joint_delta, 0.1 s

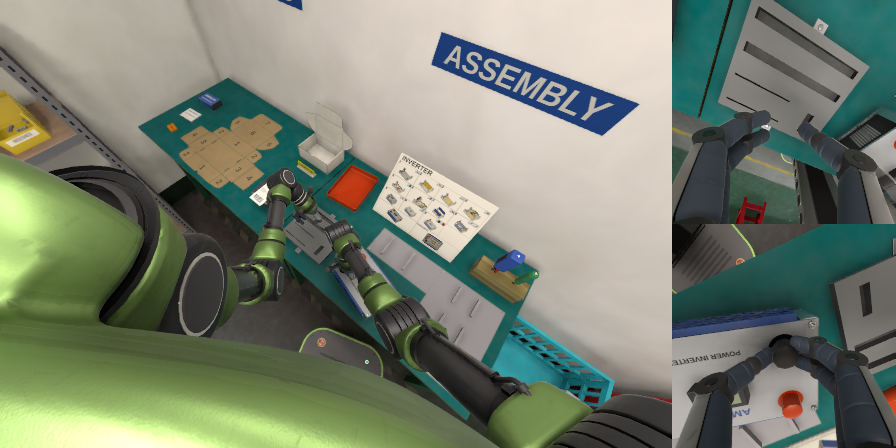R joints -46 23 52 -4 -108 -7, 404 110 85, 8 10 -99, 60 79 12, 17, tips 0 -18 144, 12 15 145, -12 17 145. L joints 20 12 78 39 -101 77, 517 307 149, 0 -1 -100, 5 -100 1, 30, tips 0 24 146, 12 -23 146, -12 -23 146. Torso joints 810. Base. Camera 95 26 1015, 45 17 -87, 36 -93 0

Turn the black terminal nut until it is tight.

R533494508690525840485t500519491i500488495m500485495 L500500500500500500501t500500499i500500500m500500500 B500500500
